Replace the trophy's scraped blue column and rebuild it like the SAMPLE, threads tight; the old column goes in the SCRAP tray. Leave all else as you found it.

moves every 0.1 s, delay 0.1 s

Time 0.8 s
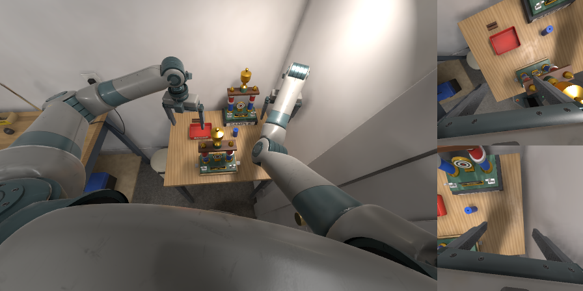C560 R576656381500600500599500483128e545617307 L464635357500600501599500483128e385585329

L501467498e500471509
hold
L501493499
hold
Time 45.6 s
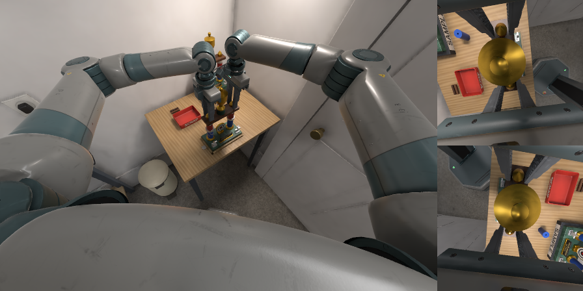C560 R516631383500600500451500587034e582557330 L488632364500600500548500412033e406569345

R501499499500569500500 L501499499500568500500
R501499499500556500500 L500499499501556500500
R500499499500535500500 L500499499501535500500
Le501495501
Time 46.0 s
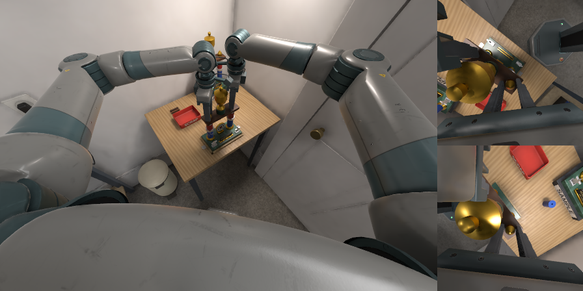C560 R516631383500600500527500596034e582557330 L488631364500600500474500404033e405566345

hold
R501499498
hold
R501499498500496500466 L501499499500496500466
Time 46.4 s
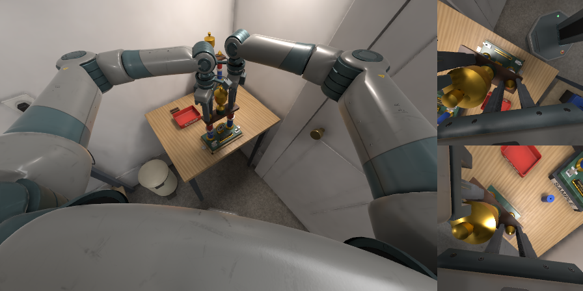C560 R516631383500600500530500595034e582557330 L488631364500600500470500405033e405565345

R501499499500478500500 L501498499500478500500
R500499498500456500500 L501498499500457500500
R500499498500440500500e498497500 L501498499500440500500
R501499498500434500500 L501498499500434500500
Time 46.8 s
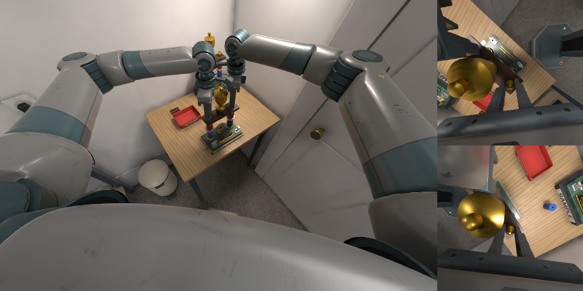C560 R516631383500600500500500600026e582557330 L488631364500600500500500400026e405566345

R501499498500432500500 L501498499500432500500
R501499498500432500500 L501498499500432500500
R500499499500432500500 L501498499500431500500
R500499499500432500500e497499501 L501498499500431500500e502507499
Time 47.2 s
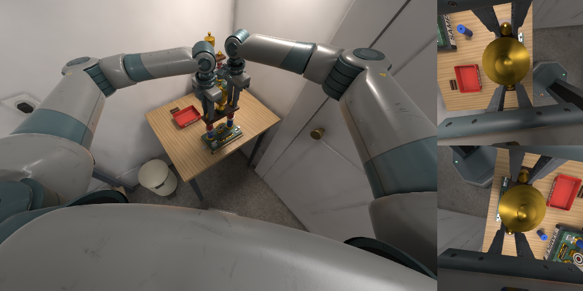C560 R516631383500600500422500563026e582556330 L488631364500600500578500437026e406570344

R500499499500431500500 L501498499500431500500
R500499499500439500500 L501499499500439500500
R500499499500476500500 L501500499500477500500
R500499499500520500510e498500500 L501500499500521500510
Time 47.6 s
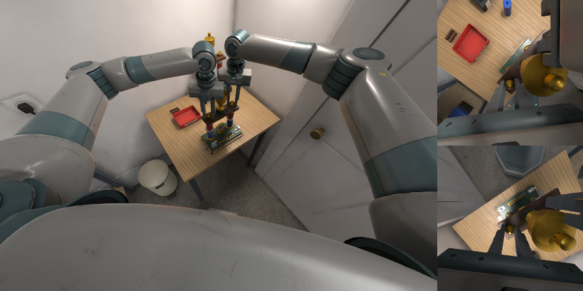C560 R516631383500600500400500503026e582556330 L488631364500600500600500498026e406571344

R501499498500553500508 L501499499500554500508e500491502
R501499498500567500500 L500499498500566500500
R501498498500570500500 L500498498500569500500
R501499499500570500500 L500499498500570500500
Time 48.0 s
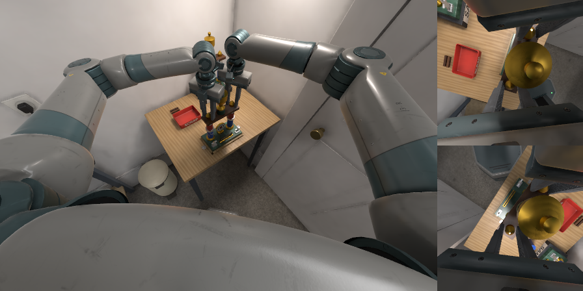C560 R516631383500600500423500563034e582556330 L488631364500600500578500437034e406569345

R501499499500570500500e498503500 L501499499500570500500
R501499499500570500500 L500499499500570500500
R501499499500570500500 L501499499500570500500
R501498498500570500500e498502500 L500499499500570500500e501491502
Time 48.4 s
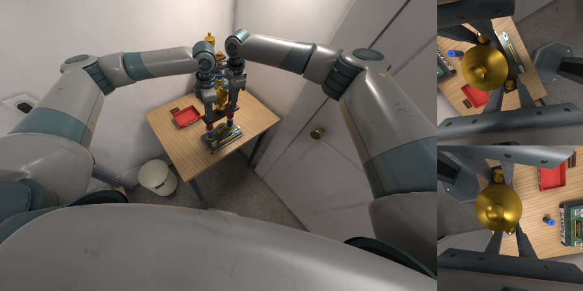C560 R516631383500600500494500600034e582557330 L488631364500600500506500400034e406567345

R501499498500546500466 L501499498500546500466
R501499498500503500500 L501498499500503500500
R500499499500463500500 L501499498500463500500
R500499499500440500500 L501499499501440500500
